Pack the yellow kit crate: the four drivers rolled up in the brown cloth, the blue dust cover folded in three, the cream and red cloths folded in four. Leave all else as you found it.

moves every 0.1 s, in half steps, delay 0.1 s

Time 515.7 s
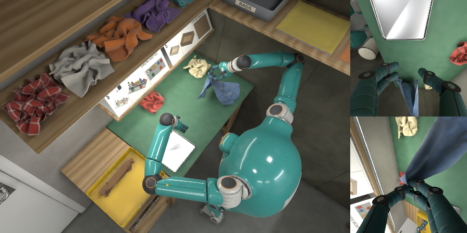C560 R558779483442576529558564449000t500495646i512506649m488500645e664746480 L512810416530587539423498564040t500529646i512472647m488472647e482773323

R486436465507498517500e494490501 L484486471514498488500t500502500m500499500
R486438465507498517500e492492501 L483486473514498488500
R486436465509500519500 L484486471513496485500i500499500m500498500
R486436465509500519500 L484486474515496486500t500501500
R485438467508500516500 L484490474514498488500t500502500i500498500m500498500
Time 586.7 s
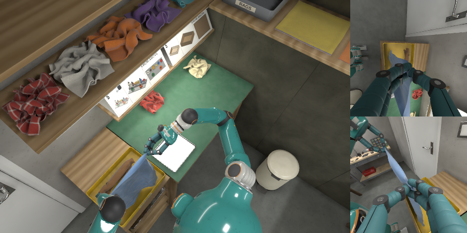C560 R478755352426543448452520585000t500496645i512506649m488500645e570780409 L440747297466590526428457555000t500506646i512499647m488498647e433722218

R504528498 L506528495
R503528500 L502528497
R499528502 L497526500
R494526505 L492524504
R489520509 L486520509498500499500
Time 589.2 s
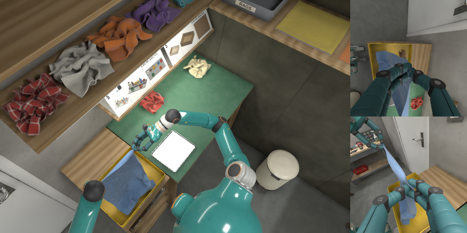C560 R459777366426549453456519588000t500496645i512506649m488500645e564789406 L419769313471593522426464557000t500506646i512499647m488498647e427732229

R481516513502504497500 L479516515498500499500
R482516512501504496500 L482518514497500498500
R483516513501504496500 L482518514
R485518511502504497500 L482516514500500497500
R485518511502504497500 L482516514498500496500
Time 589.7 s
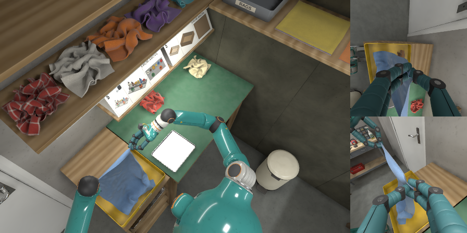C560 R455781370427553456460519589000t500496645i512506649m488500645e560788406 L414773317473594520425467558000t500506646i512499647m488498647e426735233

R483518513502504497500 L481518513
R483520513 L482520514497500498500
R485520511502504497500 L483520513498500496500
R486520512502504497500 L483520513498500496500
R485518511502504497500 L483520513498500496500
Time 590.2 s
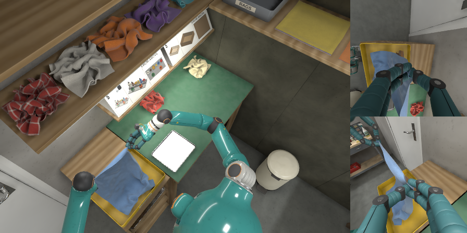C560 R450786373428556459463519591000t500496645i512506649m488500645e558789405 L409779321477596518424470558000t500506646i512499647m488498647e425738237

R486520509 L483520513497500498500
R489516509501504498500 L487516511497500498500
R493512507 L493512507
R496506502501502498500 L496506502
hold
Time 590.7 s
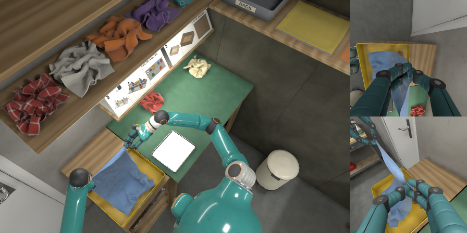C560 R447791376428558462466518592000t500496645i512506649m488500645e556790404 L405783324479597516424474559000t500506646i512499647m488498647e424740242

hold
hold
hold
hold
hold
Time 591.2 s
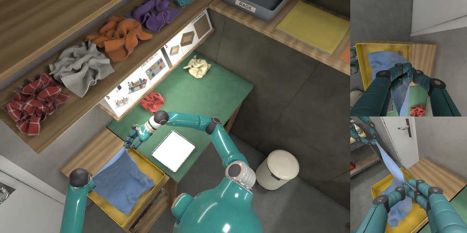C560 R447791376428558463467518593000t500496645i512506649m488500645e556790404 L405784324479597516424474559000t500506646i512499647m488498647e424740242

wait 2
R498498503 L499500502
R495498506
R494496508 L499500504
R493496510 L498500506
R489496512 L498500506
R489496512498502499500 L499502504
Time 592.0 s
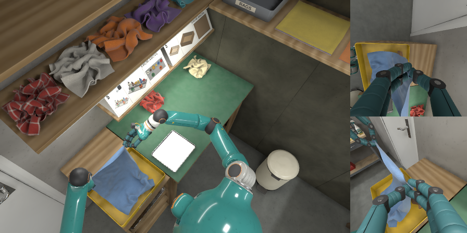C560 R446791378428558463467518593000t500496645i512506649m488500645e555789404 L405784325479597516424474559000t500506646i512499647m488498647e424740242

R492494511 L498502503
R491494513500502500500 L496500505
R491496513 L498500506
R491498513500502500500 L498500506
R490496510
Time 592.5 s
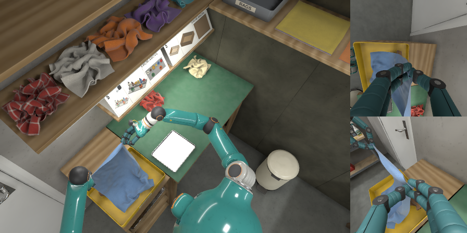C560 R443789381428558463468519593000t500496645i512506649m488500645e552787404 L405784326479597516424474559000t500506646i512499647m488498647e424741244

R490494510 L498500503
R489494512500502500500 L498502506
R491496513 L498502506
R493498510
R495498506 L499500502
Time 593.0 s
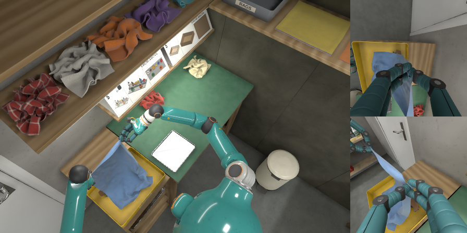C560 R440788384427558464469519593000t500496645i512506649m488500645e550786403 L404784328479597516424474559000t500506646i512499647m488498647e424741245

R498498503 L499500502
hold
hold
hold
hold
R504496498 L502496497
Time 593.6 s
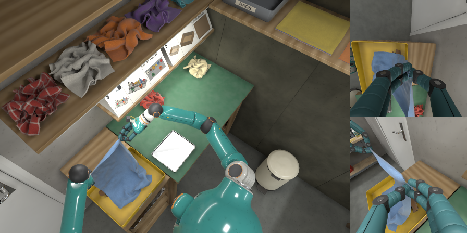C560 R439788385427558464469519593000t500496645i512506649m488500645e549786403 L404784328479596516424474559000t500506646i512499647m488498647e424741246

R508492496 L506490495
R511486491 L510484490
R515484486499500502500e506504502 L511482488
R516484484499498502500 L511480488502500501500
R515484486499498502500 L514480488
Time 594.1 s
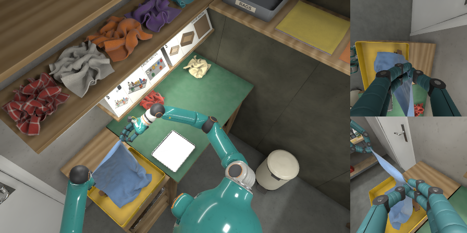C560 R442785382427558464469519593000t500496645i512506649m488500645e551785404 L406781326479596516424473559000t500506646i512499647m488498647e424739244

R515480486 L514480488e504482484
R518482486499498502500 L514482488500500500500
R517484487 L511480488502500501500
R515484486 L513480489
R515482486500498503500 L514480488
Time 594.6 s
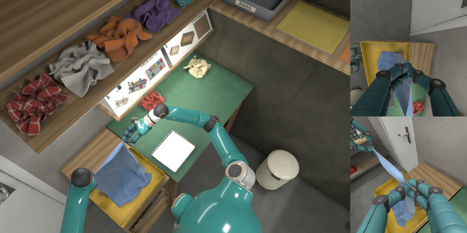C560 R446780379427557463468519593000t500496645i512506649m488500645e553785405 L410775323478596518424472559000t500506646i512499647m488498647e425736240

R517482487 L512480487500500503500
R517484487499498502500 L512480487
R515484486 L514480488
R515482486 L514480488502500501500
R515482486499498502500 L512480487
